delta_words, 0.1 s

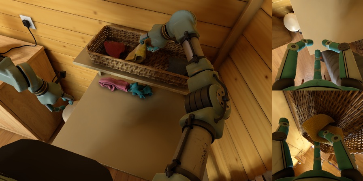R 77 440 622, -41 74 54, -49 32 -81, 60, tips 0 -88 145, 12 4 148, -13 5 149. L -269 616 395, 25 94 23, 97 -24 -7, 29, tips 0 22 146, 19 -11 147, -19 -11 147. Base. Camera 874, 6 79 61, 100 -7 0

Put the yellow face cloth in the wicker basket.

R right 12 down 3 near 3 tipnear 1 close 15t500501500i495499498m505499498 L right 0 open 1t500500500i500500500m500500500 B500500500
